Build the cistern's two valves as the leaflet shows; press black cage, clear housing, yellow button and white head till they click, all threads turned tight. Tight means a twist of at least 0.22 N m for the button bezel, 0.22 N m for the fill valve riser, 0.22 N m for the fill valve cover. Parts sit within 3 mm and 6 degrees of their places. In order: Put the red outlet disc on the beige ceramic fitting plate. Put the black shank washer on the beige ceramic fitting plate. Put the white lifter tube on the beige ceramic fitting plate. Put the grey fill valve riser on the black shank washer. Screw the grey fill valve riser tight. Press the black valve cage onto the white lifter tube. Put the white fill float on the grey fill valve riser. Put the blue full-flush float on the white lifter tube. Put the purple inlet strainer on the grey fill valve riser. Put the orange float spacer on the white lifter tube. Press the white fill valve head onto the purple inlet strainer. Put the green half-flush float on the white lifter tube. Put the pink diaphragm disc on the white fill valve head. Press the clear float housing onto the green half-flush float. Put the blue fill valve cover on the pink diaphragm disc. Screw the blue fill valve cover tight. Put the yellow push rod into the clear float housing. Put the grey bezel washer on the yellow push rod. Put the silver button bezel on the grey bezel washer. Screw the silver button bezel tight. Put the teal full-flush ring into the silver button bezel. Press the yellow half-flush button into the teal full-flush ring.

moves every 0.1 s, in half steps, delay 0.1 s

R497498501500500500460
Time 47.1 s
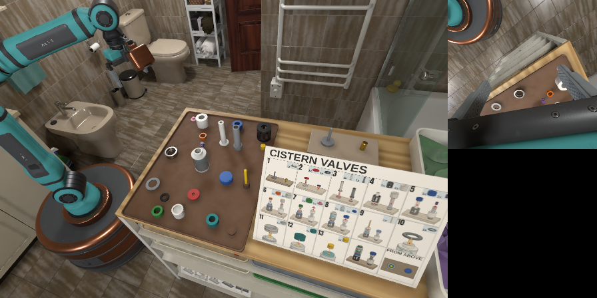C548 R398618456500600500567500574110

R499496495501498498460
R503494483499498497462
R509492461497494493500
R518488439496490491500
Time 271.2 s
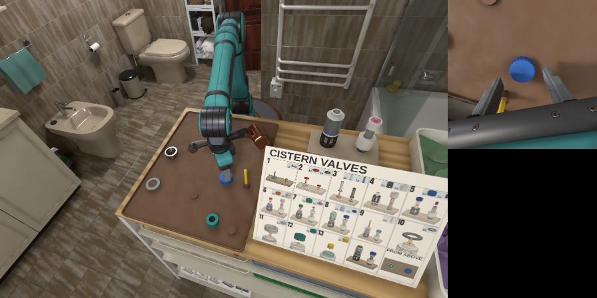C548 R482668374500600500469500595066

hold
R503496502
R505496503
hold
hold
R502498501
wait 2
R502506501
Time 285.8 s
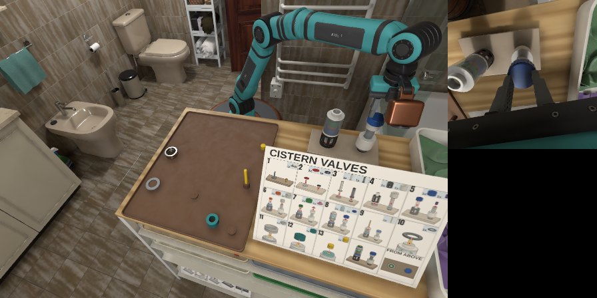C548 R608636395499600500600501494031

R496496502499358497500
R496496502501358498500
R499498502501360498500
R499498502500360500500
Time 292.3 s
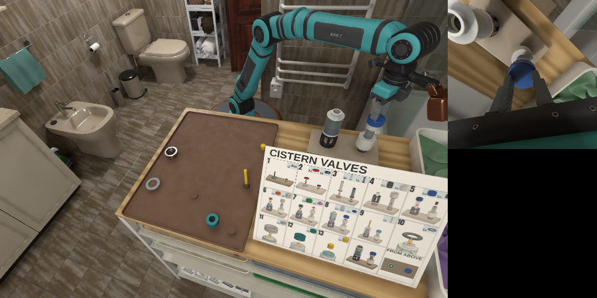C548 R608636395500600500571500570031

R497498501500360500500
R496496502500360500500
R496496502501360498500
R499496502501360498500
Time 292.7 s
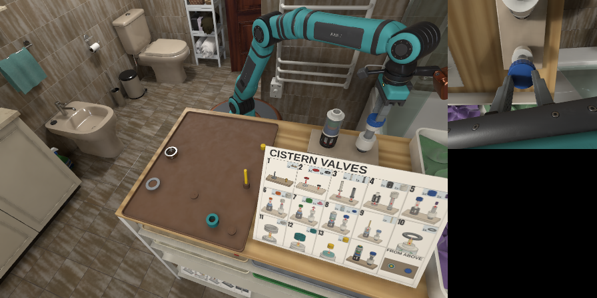C548 R608636395500600500496500600031

R499498502501360498500
R499496502500360500500
R496498502500358500500
R496496502500358500500
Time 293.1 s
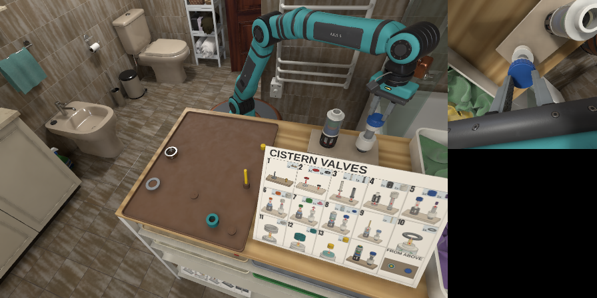C548 R608636395500600500423501564031

R497498501502360501500
R499498502499368502500
R500506500499406502500
R499512502500458500500
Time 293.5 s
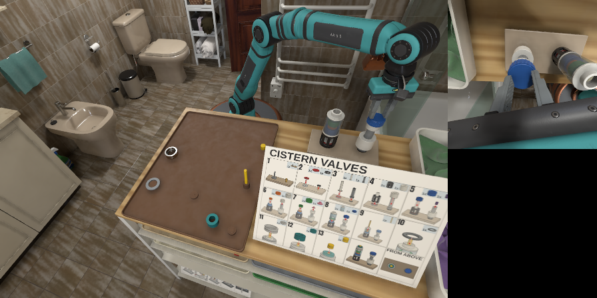C548 R608637395500600500400500492031

R499512502502532501500
R497508501502590501500
R497508501500626500500
R497508501500640500500
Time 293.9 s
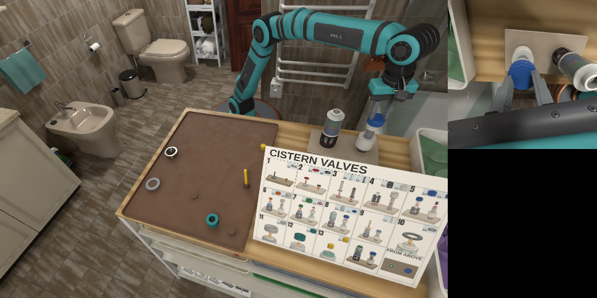C548 R608637395500600500403500526031

R499508502500644500500
R499508502500644500500
R499508502500644500500
R499508502501644498500
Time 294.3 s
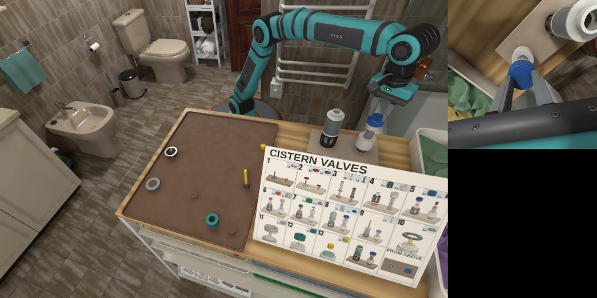C548 R608637395499600500454500589031

R499508502499644497500
R497508501498644499500
R497508501500642500500
R499508502500642500500
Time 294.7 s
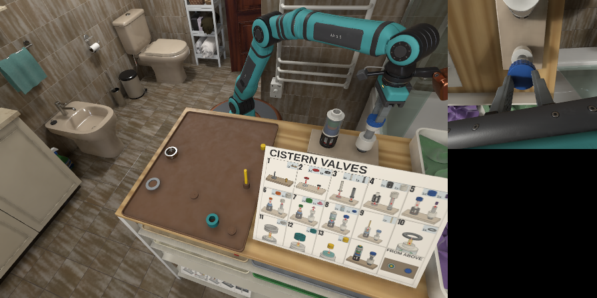C548 R608637395500600500536500593031

R499508502500642500500
R499508502500644500500
R500508500500644500500
R500508500500644500500
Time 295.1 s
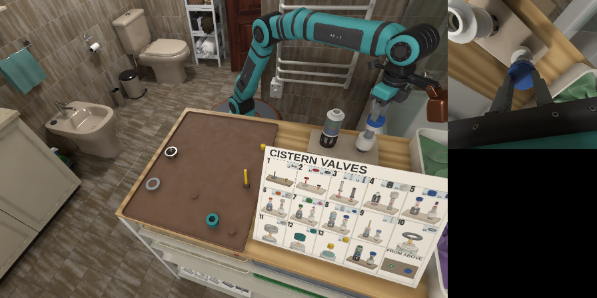C548 R608637395500600500593500536031

R498508499499644502500
R497508501500644500500
R497508501500642500500
R497508501500642500500
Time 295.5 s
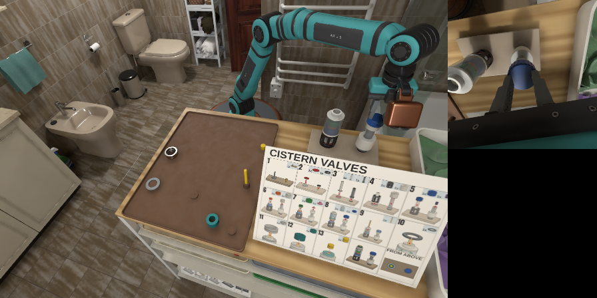C548 R608637395501600500589500455031

R499508502500642500500
R499508502502644501500
R499508502502644501500
R497508501502644501500
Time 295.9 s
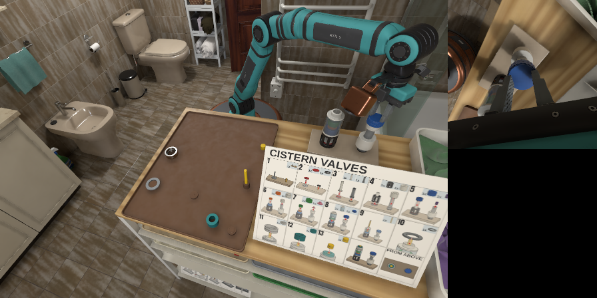C548 R608638395501600500526500403031

R497508501500644500500
R497508501500636500500
R497508501502596501500
R497508501502552501500
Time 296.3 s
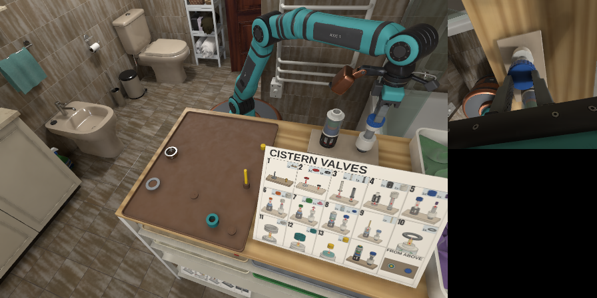C548 R608638395500600499457499410031

hold
hold
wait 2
R497498501
R496492502500494500500
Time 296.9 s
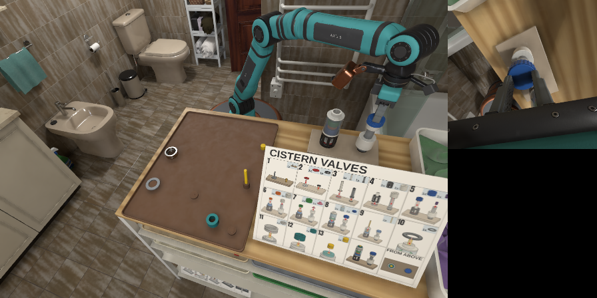C548 R608638395500600500445500416031

R496490502500456500500
R496490502500412500500
R498492503500378500500
R499496502500366500500
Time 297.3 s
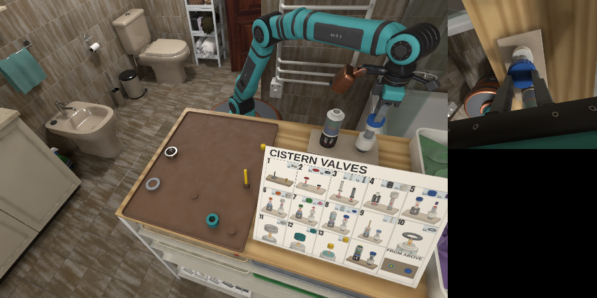C548 R608637395500600500473500404031

R499496502498364499500
R496496502498364499500
R496496502498364499500
R496496502500364500500
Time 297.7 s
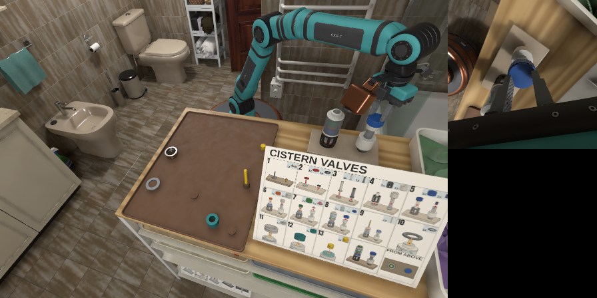C548 R608637395500600500559500419031

R499498502500364500500
R499498502498364499500
R498496503498364499500
R496496502498364499500
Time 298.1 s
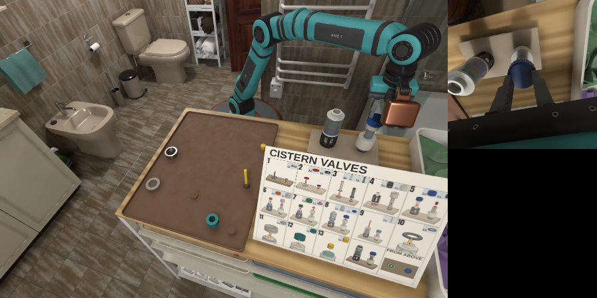C548 R608637395500600500599500487031

R496496502500364500500
R497498501501364498500
R497498501501364498500
R497496501501364498500
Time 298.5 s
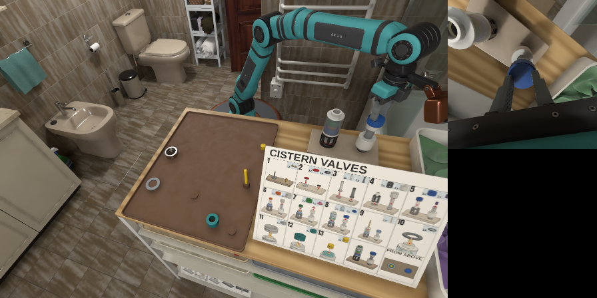C548 R608637395500600500578500563031

R497496501500364500500
R499498502500370500500
R499506502500408500500
R499514502501458498500
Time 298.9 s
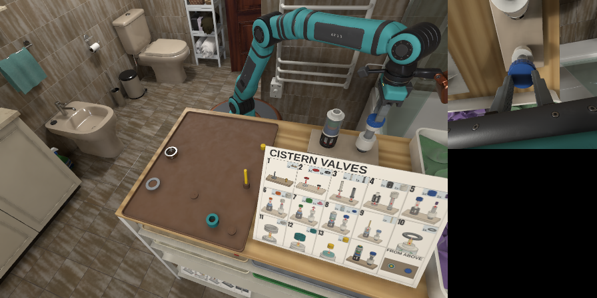C548 R608637395499600500514500599031

R497514501501522498500
R497512501501570498500
R498516499500600500500
R498518499500612500500
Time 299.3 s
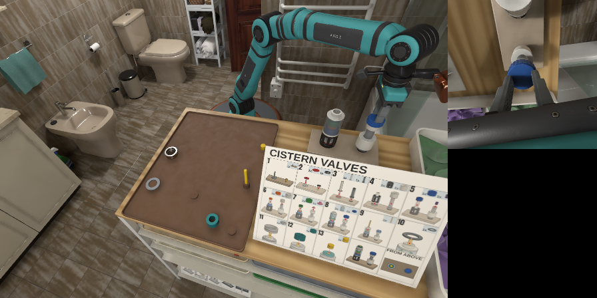C548 R608638395500600500538500592031

R500520500502614501500
R500524500502616501500
R500526500502614501500
R501528498500614500500
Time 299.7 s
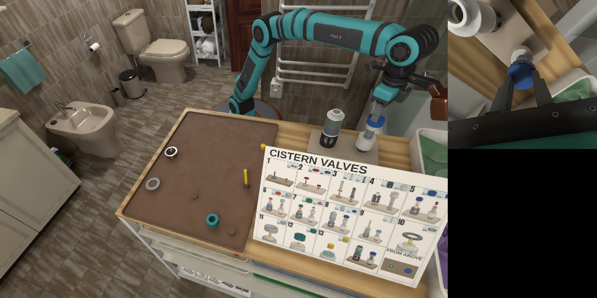C548 R608638395500600500583500556031

R501530498500614500500
R501534498502614501500
R501536498502614501500
R501538498502614501500
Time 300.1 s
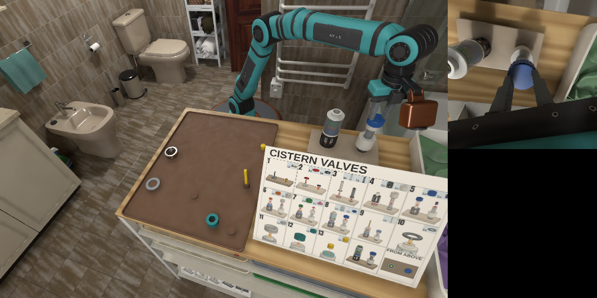C548 R608638395500600500599499485031

R504538498502614501500
R504538498502614501500
R504538498502614501500
R504538498500614500500
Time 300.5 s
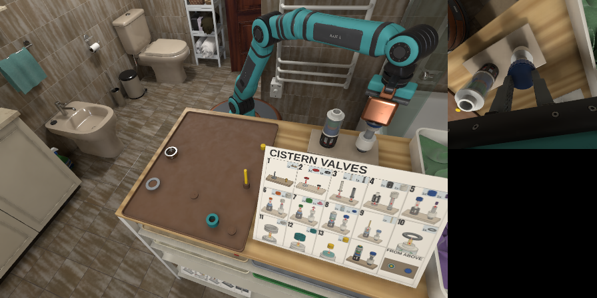C548 R608638395500600500569500427031

R504538498500614500500
R502538497500614500500
R502538497502614501500
R502538497503616499500
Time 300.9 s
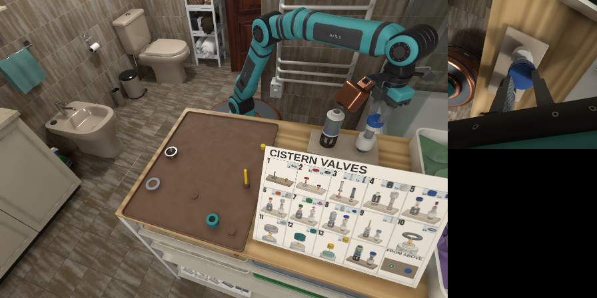C548 R608638395500600499510499400031

R504538498500616500500
R504538498500610500500
R504538498500578500500
R502538497502544501500
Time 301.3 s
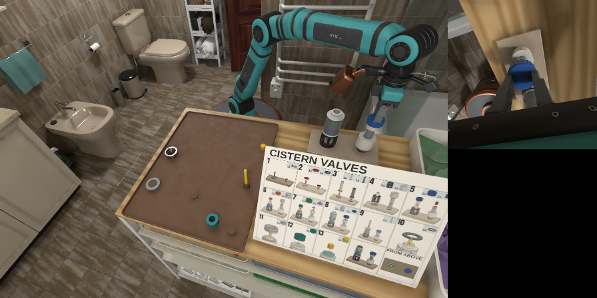C548 R608638395500600499451500413031

hold
hold
R502538497500504500500
hold
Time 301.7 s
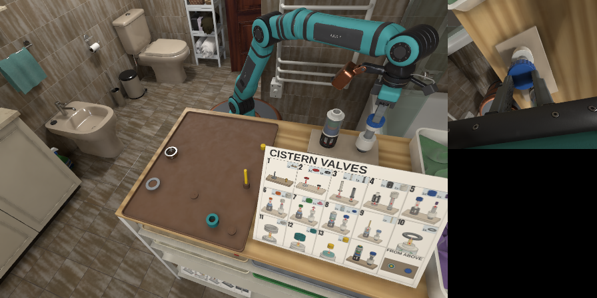C548 R608638395500600500446500416031

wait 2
R501526498
R500514500
R499500502
R497486501
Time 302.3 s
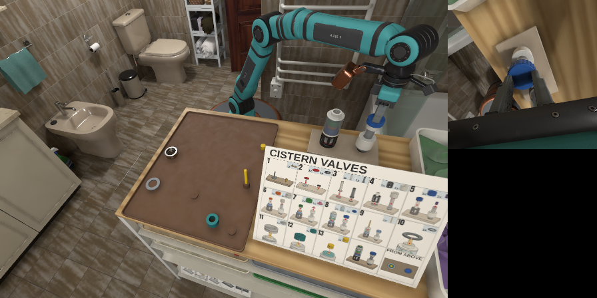C548 R608638395500600500446500416031

R496484502
hold
hold
hold
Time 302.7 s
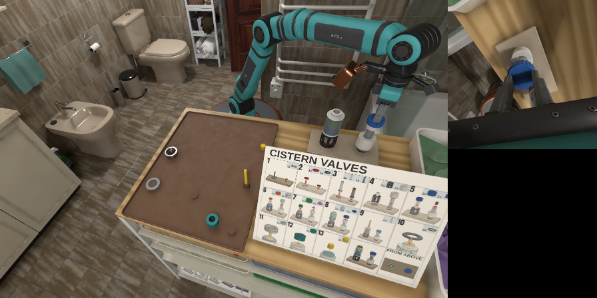C548 R608636395500600500445500417031

R499496502
hold
R495492501
R487486499500498500500
R469474493500494500500
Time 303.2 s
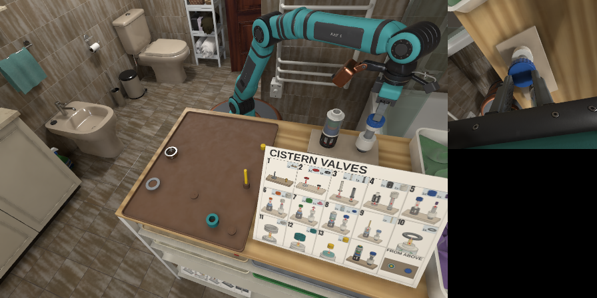C548 R608636395500600500445500417031

R447464487500488500500
R420458482500484500500
R397454478500480500500
R379454472500476500495
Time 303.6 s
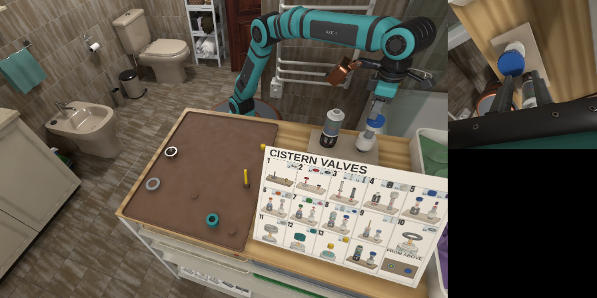C548 R599631393500600500451500413031

R374454469500474500500
R370458469500474500500
R370462469500474500500
R369466470500474500500
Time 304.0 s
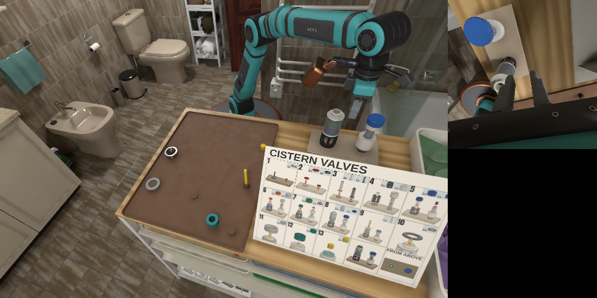C548 R578623387500600500464501407026

R368470468499474502500
R368474468499474502500
R366478467499474502500
R366484467499474502500
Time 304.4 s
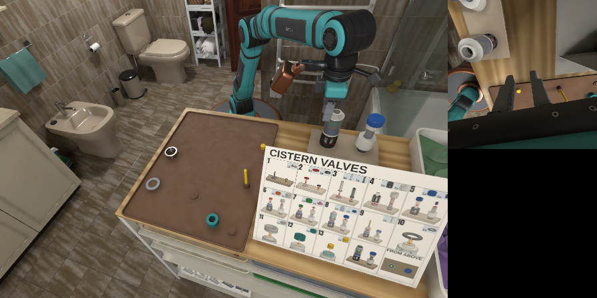C548 R556619381500600501480501402026

R366490467499474502500
R367496469499472502500
R367502469500472500500
R367512469500474500500
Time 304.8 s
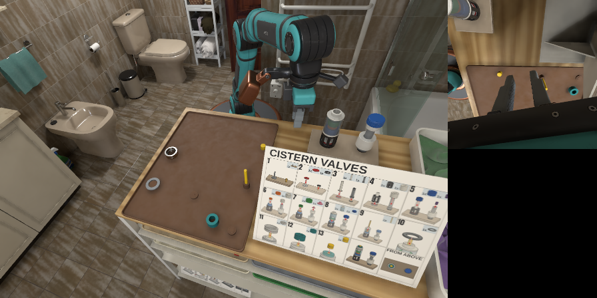C548 R533618374500600500496500400026

R370524469500474500500
R379542469499476502500
R388562473499478502500
R408582478497482501500
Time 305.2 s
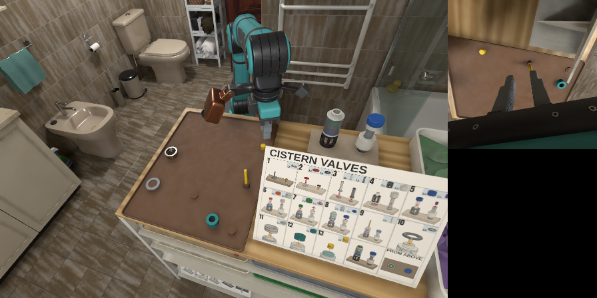C548 R512622368501600501511501401026

R432600485497486501500
R460604492
R480598498499496502500
R496576500
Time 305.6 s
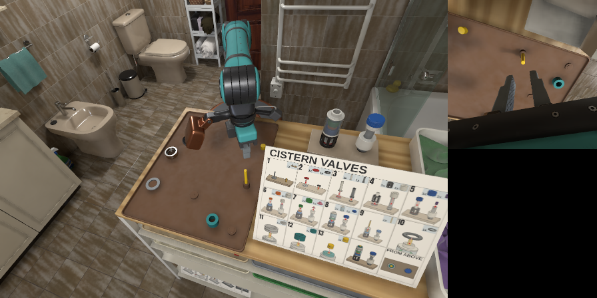C548 R500639365501600500519500402026

R501552503
R503528502
R502512504
hold
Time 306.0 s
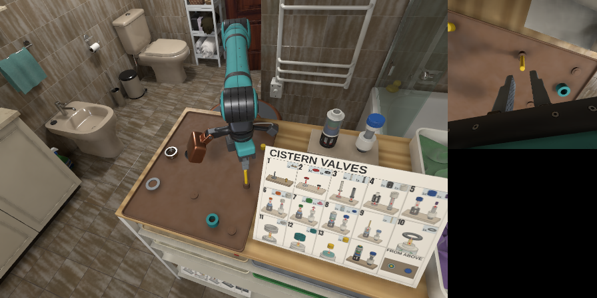C548 R500648365500600500520500402026

hold
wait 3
R503498502
hold
R503498502
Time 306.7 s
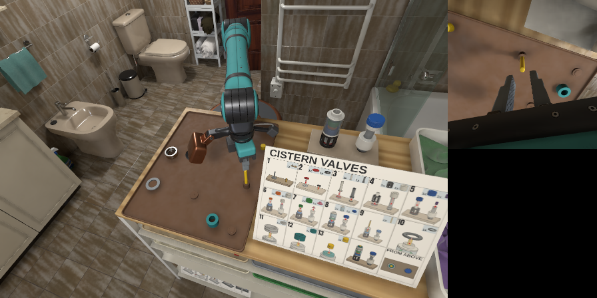C548 R500649365500600500519500402026

hold
hold
R501506503
R501516503
R501532503
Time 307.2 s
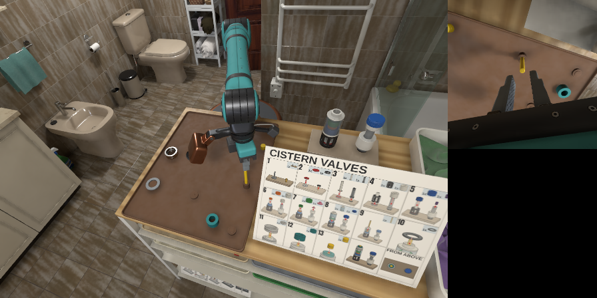C548 R500650365500600500519500402026

R502544501
R502546501
R502542501
R501530503
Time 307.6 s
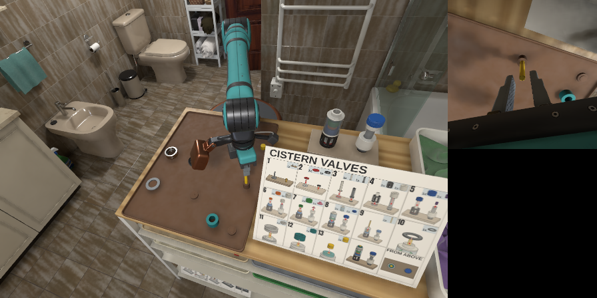C548 R501658365500600500519500402026

R501518503
R501508503
hold
hold
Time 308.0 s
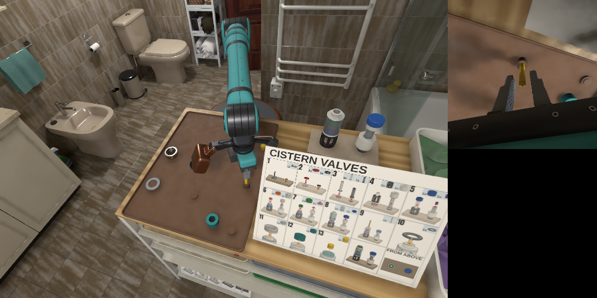C548 R501661365500600500519500402026

hold
R501498503500500500475
hold
hold
hold
